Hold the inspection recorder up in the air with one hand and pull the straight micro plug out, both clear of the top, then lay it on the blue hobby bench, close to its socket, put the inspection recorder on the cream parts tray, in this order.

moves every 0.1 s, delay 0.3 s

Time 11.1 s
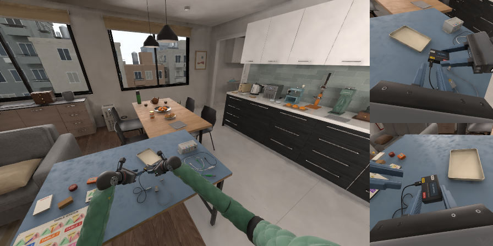C526 R443661400424556533541500591045e585670318 L429654389534556575591500459027e411687239

L507511514500500501500
L505507509
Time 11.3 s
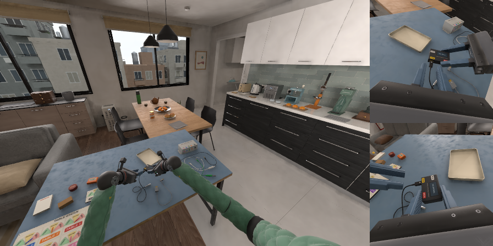C526 R443661400424556533541500591045e585670318 L429655391534556575591500459027e411687240

L503504505
hold
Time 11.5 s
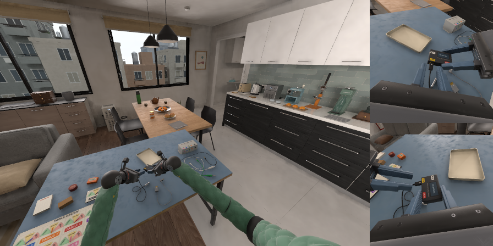C526 R442661400424556533541500591045e585670318 L430658393534556575591500459027e412687241

L500499500
L500498499500500500474
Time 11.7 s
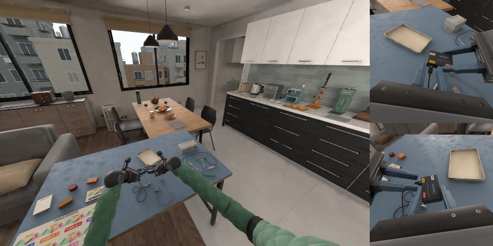C526 R442661400424556533541500591045e585670318 L432660396533557575591501459027e413687242

hold
hold
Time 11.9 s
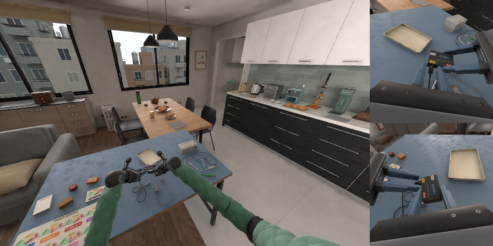C526 R442661400424556533541500591045e585670318 L432660396533557575591501459027e413687243

hold
hold
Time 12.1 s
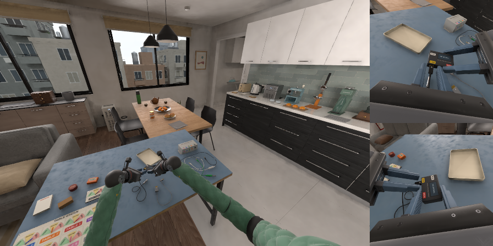C526 R442661400424556533541500591045e585670318 L432660397533557575591501459027e413687243

hold
hold
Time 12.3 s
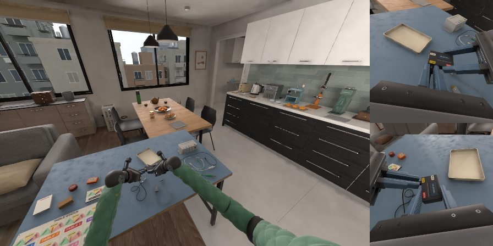C526 R442661400424556533541500591045e585670318 L432660397533557575591501459010e413687243

hold
hold
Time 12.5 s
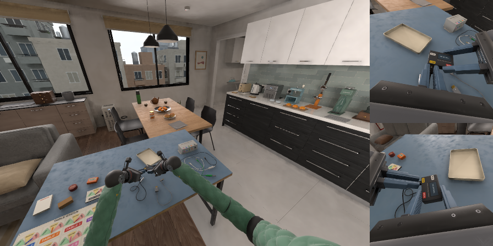C526 R442661400424556533541500591045e585670318 L432660397533557575591501459010e413687243

L499499497
L498499495
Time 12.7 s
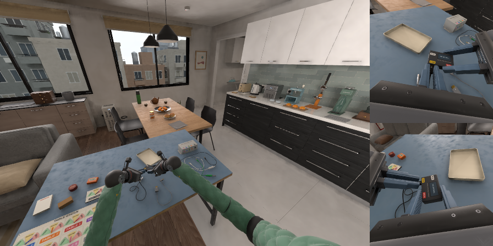C526 R442661400424556533541500591045e585670318 L432660397533557575591501459010e413687243

L497499492
L495498489e500501496
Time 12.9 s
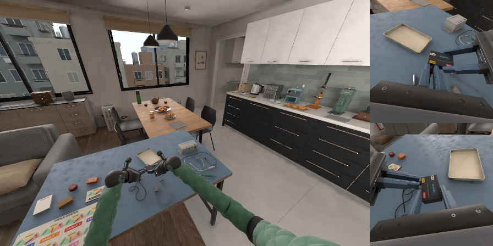C526 R442661400424556533541500591045e585670318 L432660397533557575591501459010e413687243

R501498501501502500500 L494498486
L494498486
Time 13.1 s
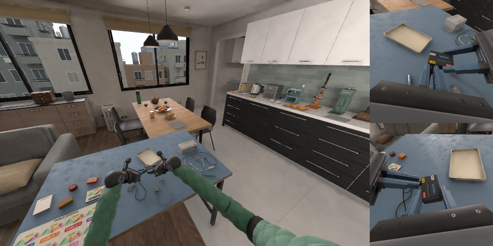C526 R442661400424556532540501592045e585670318 L432660396533557575591501459010e413687242

L496499489
R500498499 L497499492
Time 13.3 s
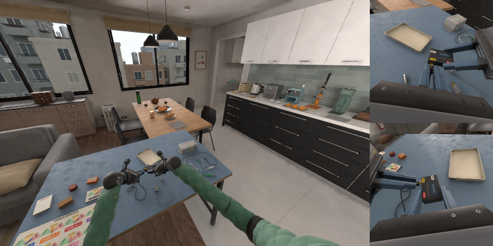C526 R442661400424556533540500591045e585670318 L431660394533557575591500459010e413687241

hold
hold
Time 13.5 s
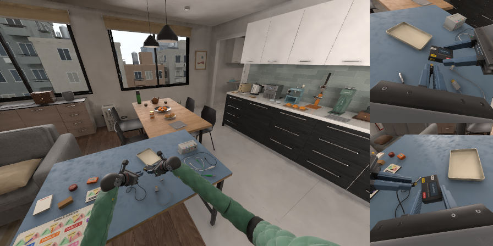C526 R442661400425556534541500591045e585671317 L429660391533557575591501459010e412688239

hold
hold
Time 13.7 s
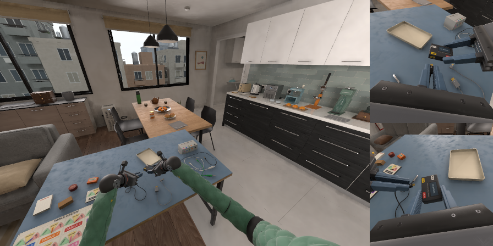C526 R442661400425556534541500591045e585671318 L429660390533557575591500459010e412688237

hold
hold
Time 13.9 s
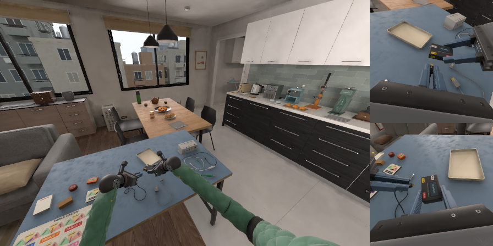C526 R442661400425556534541500591045e585671318 L429660390533557575591500459010e412688237

hold
hold
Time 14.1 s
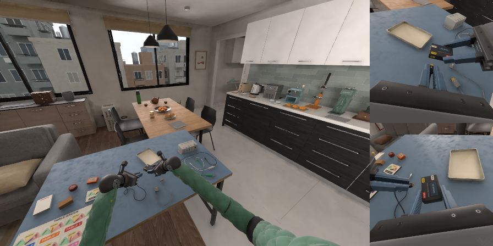C526 R442661400425556534541500591045e585671318 L429660390533557575591500459010e412688237

hold
hold
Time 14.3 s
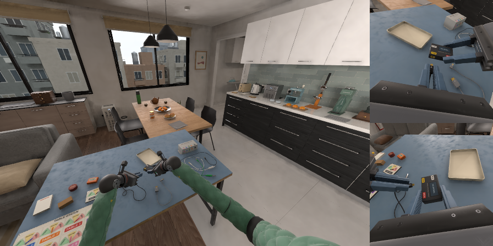C526 R442661400425556534541500591045e585671318 L429660390533557575591500459010e412688237

hold
hold
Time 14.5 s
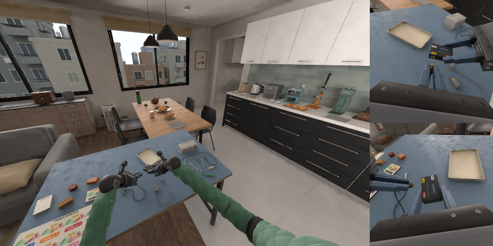C526 R442661400425556534541500591045e585671318 L429660390533557575591500459010e412688237

hold
hold
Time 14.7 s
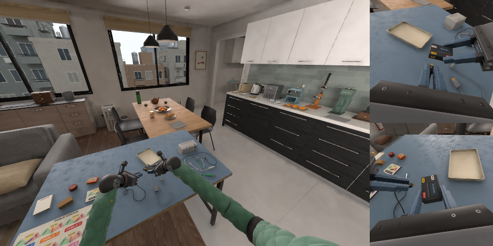C526 R442661400425556534541500591045e585671318 L429660390533557575591500459010e412688237

hold
hold
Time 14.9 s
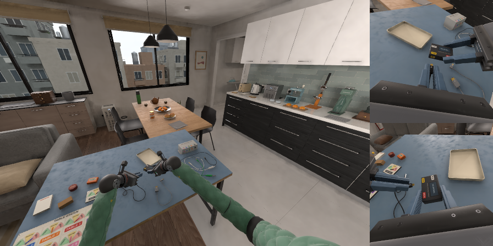C526 R442661400425556534541500591045e585671318 L429660390533557575591500459010e412688237

hold
hold
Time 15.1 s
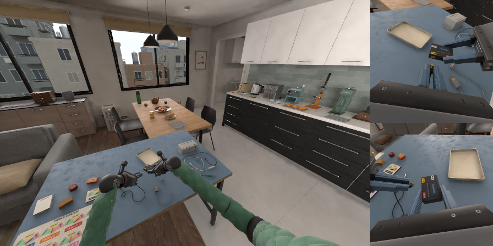C526 R442661400425556534541500591045e585671318 L429660390533557575591501459010e412688237

hold
hold
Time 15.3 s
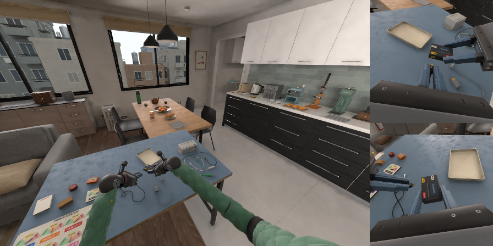C526 R442661400425556534541500591045e585671318 L429660390533557575591500459010e412688237

hold
hold
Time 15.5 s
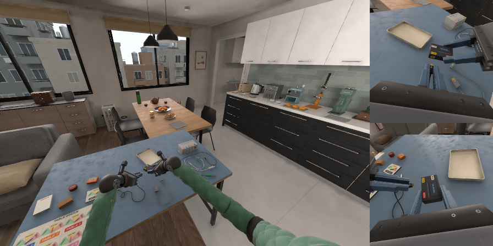C526 R442661400425556534541500591045e585671318 L429660390533557575591500459010e412688237

R500498511 L500510509
R500498523 L500523519
